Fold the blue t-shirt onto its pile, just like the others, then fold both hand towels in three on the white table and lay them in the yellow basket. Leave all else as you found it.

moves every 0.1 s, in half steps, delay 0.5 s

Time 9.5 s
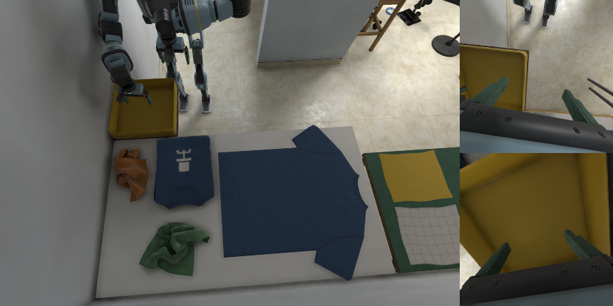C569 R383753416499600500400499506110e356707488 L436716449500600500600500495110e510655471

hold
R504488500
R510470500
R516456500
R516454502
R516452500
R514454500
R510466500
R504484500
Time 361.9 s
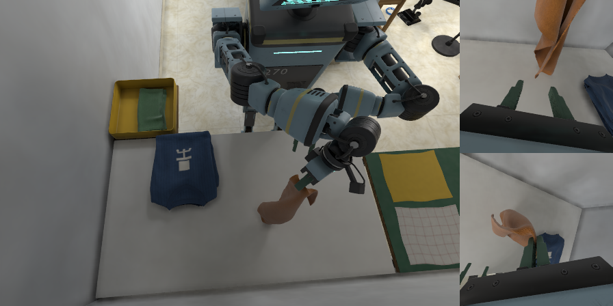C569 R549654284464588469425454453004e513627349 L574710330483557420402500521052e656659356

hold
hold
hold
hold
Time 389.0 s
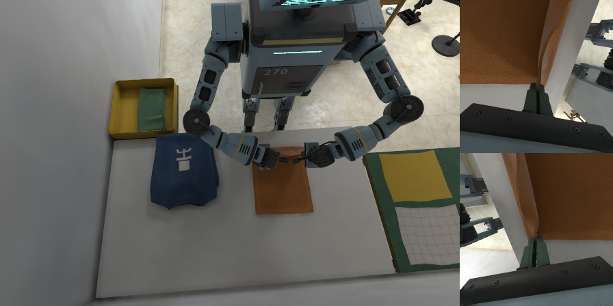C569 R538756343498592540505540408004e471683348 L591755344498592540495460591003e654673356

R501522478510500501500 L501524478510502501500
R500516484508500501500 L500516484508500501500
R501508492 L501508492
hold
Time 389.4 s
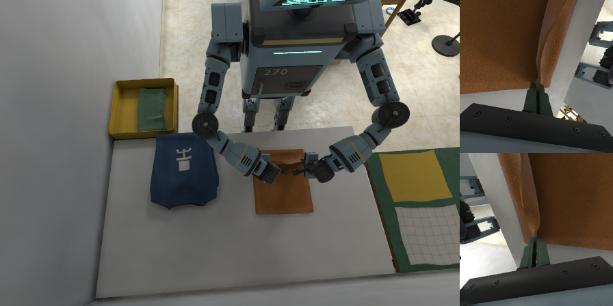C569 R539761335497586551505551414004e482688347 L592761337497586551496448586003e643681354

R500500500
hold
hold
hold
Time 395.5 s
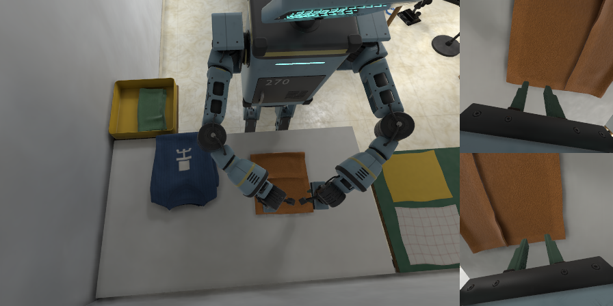C569 R541757291500599513505513401038e485678332 L594757294499599513495487599038e642672339

R499526478490500499500 L499528476490500499500
R496522481492500499500 L500522480492500499500
R499516488494500501500 L499516488494500499500
R501508494 L501508494
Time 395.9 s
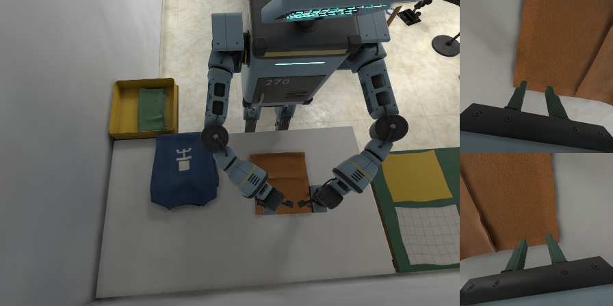C569 R540762287500600507506507400038e487681332 L594762289499600507495493600038e639675339

hold
hold
hold
R498506498 L500504498
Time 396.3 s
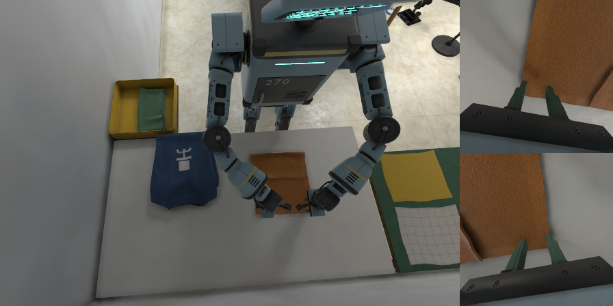C569 R539768283500600501506501400038e489684333 L594768285500600501495499600038e636679339

R498512498502502498500 L502510496502500502500
R499514496 L502514496
R499512496 L502512498502500500500
R500506498 L500506498
hold
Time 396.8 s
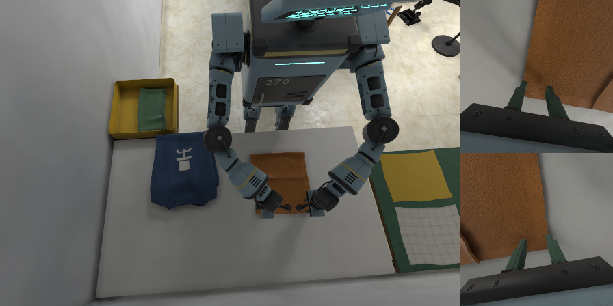C569 R540768282500600500505500400038e490685333 L594768284500600500495500600038e635680340

hold
hold
R500502500 L500502500
R500506500 L500506500
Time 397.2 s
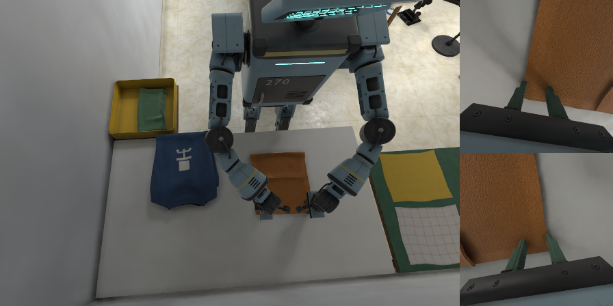C569 R539771281500600501505501400038e491686333 L594771284500600502495498600038e634682340

R500508500 L500508500
R500508500 L500508500
L500510500
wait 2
R500508500
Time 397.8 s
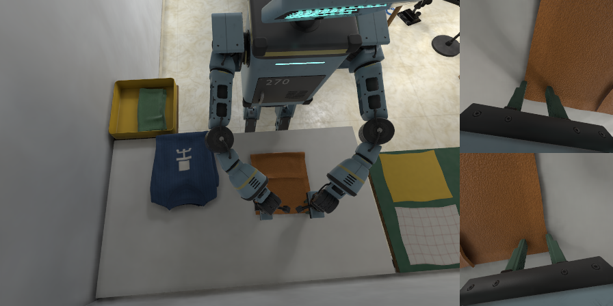C569 R539771281500600501505501400038e492687333 L594771284500600502495498600038e633682340

L500508500
hold
R500506500 L500506500
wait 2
R500506502502500500490 L500506502500500500490
R499506506502500500490 L499506506500500500490
R499506508500500500490 L499506508502500500490
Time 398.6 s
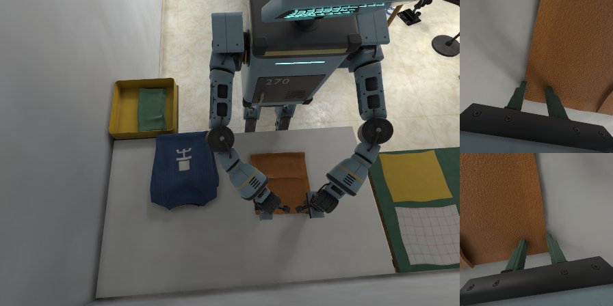C569 R539771281500600501505501400038e492687334 L594772284500600501495499600038e632683340

R499506506500500500497 L501506504502500500497
hold
hold
hold
hold
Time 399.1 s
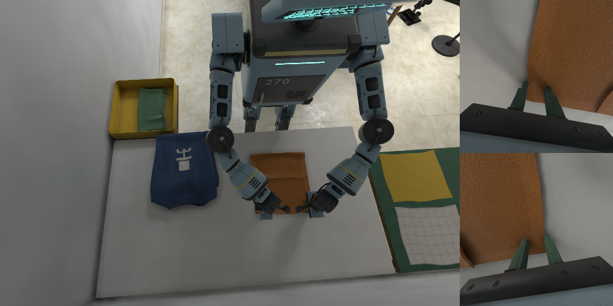C569 R539771282500600501505501400029e491687333 L594772284500600501495499600028e633682340

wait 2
R500506504502500500490 L501508506500500500490
R499508508502500500490 L501508508500500500490
R499508510502500500490 L501508508502500500494
L501508506
R496508503502500500497
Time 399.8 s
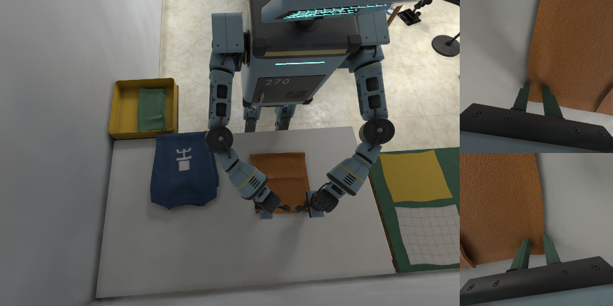C569 R539771282500600501505501400026e491687333 L594771284499600501495499600026e633682340

hold
hold
hold
hold
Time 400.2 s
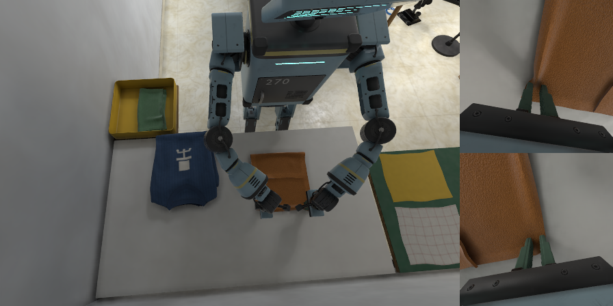C569 R540771283500600501505501400015e490687334 L594771285499600501495499600015e634682340

R496508503500500500493 L501508506500500498493
R497508508500500500493 L501508510500500498493
R495508507 L501508508502500500495
L501508506502500500495
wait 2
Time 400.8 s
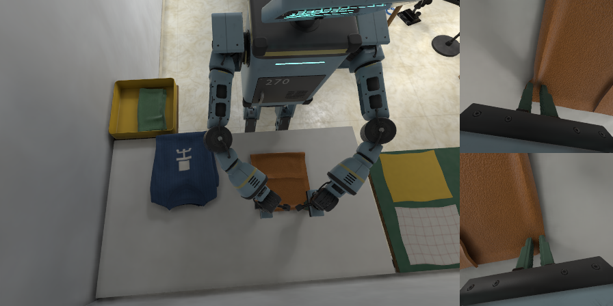C569 R540771283501600501505501400007e490687334 L594771285499600501495499600010e635682340

hold
R496510501 L501508504502500500490
hold
hold
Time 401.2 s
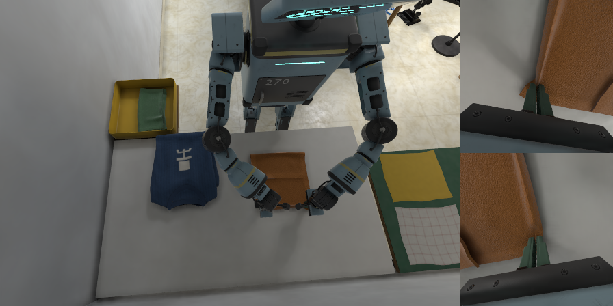C569 R540771284501600501505501400005e489687334 L594771286499600501495499600004e635682340

L502508502
R495504505 L501504504
R495496509500500502500 L503496510498500500500
R496484516496500503500 L502484518496500500500
R495470524494500503500 L501470522494498499500
R497464528492500501500 L501464528492498497500
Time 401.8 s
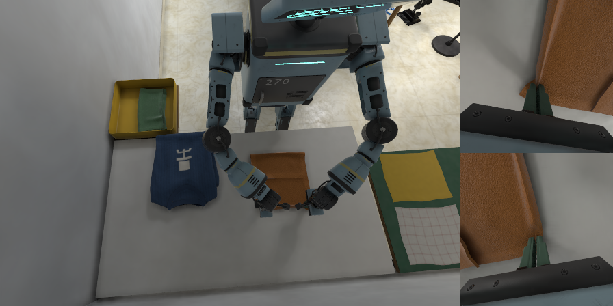C569 R540771284501600501505501400005e489687334 L594771286499600501495499600004e636682340

R496468532492502501500 L500466532492500497500
R496472532492502501500 L500470532492500499500
R496472534490500501500 L500470532488498501500
R498472536488500501500 L500472536486498498500
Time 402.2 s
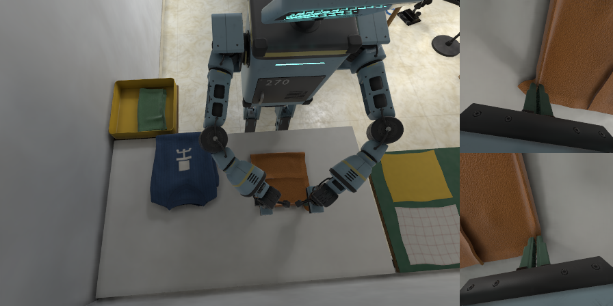C569 R539769286500600499505499400005e486686333 L594769289499600499495501600003e639680340

R498470536486500500500e467476504 L499472538486500498500
R495474538486500500500e471478505 L499474538488500499500
R497478540486500498500e473484507 L501478540488500499500
R497482540488500499500 L499482540486500498500
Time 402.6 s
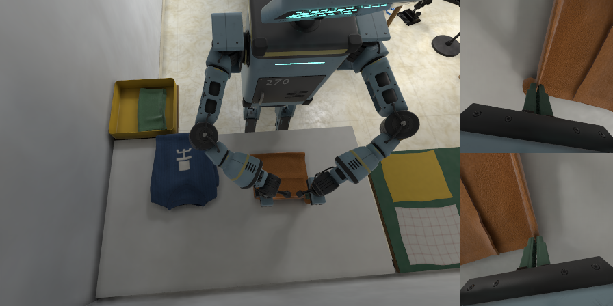C569 R539761293500600492505492400005e478680334 L593761295500600492495508600003e647672340

R495488540488500501500 L499488540486500498500
R495496542486500502500 L499496542486500498500
R497504542484500500500 L501502540484500498500
R497508542484500500500 L501508542484500498500
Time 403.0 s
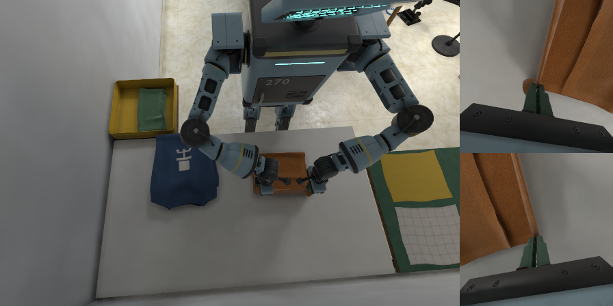C569 R538755301500598481505481402005e470676335 L593755303501598481494519598003e653665342

R495512544484500500500 L499512544484500498500e500514500
R495516544484500500500 L499514542484500498500e496518500
R497518542484502500500 L499516542482500498500e496524500
R497518540484502500500 L501518540482500498500
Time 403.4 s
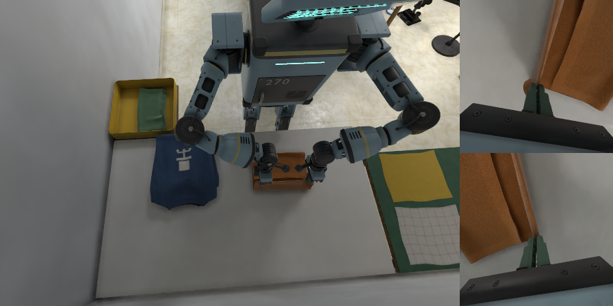C569 R538753310501596470505470405005e466675336 L592753312501596471495529595003e657663343

R495520540486500500500 L501522540484500498500
R495524538486500502500e512528503 L499524538486500498500
R496526536486500502500 L500526536486500498500
R498528536486500500500 L500528536486498498500
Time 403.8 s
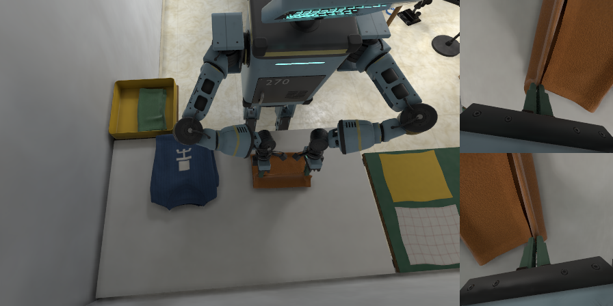C569 R538755320502590457504457410005e464680338 L592755322502591458495542590003e657667344

R498530536486502500500 L500528536484498498500
R496528532488502501500 L500526532486500498500
R497522524490500501500 L499522524490500499500e482528502
R498514514494500501500 L500514514494500499500e484514498
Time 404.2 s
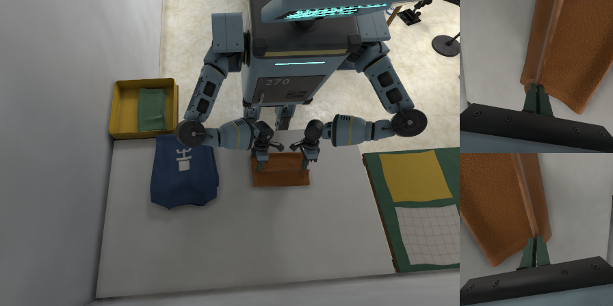C569 R537760328502585448504447415005e466686339 L592760330502585448495552585003e655675344

R497508506 L501506506
hold
hold
hold
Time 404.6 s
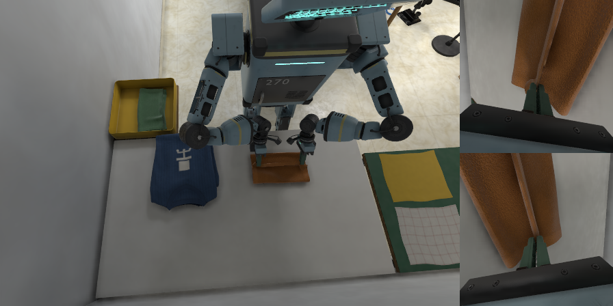C569 R537764334503580441504441420005e468693341 L591764337502580440495560580003e653682345

R498502502502500502500 L502504502502500498500
R500504504504500502500 L501506506506500497500
R499504506506500501500 L501506508506500497500
R499504506506500501500 L499504506506500497500
L500504504
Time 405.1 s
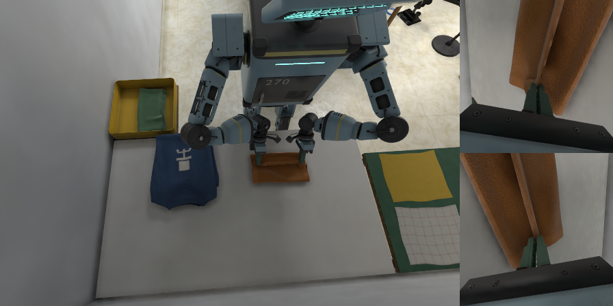C569 R537766336503579439504439421005e469695342 L591765338502579439495561579003e651684345

hold
R498502500
hold
R498502500500500502519 L500500500500500500520
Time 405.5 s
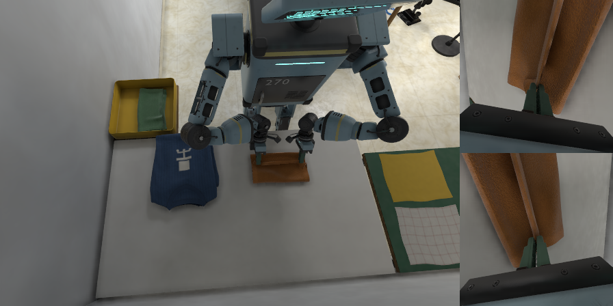C569 R537766337503581441504441419005e468695342 L591766339503581441496559581003e651684345

hold
hold
hold
hold
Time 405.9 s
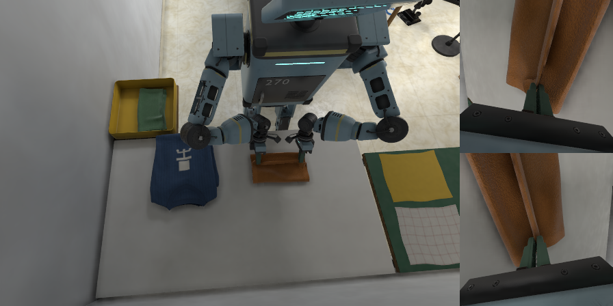C569 R537766337503582442504442418005e468695342 L591767339504582443496557582003e650684345

hold
hold
hold
R501498508506500499500 L501498508504502500500
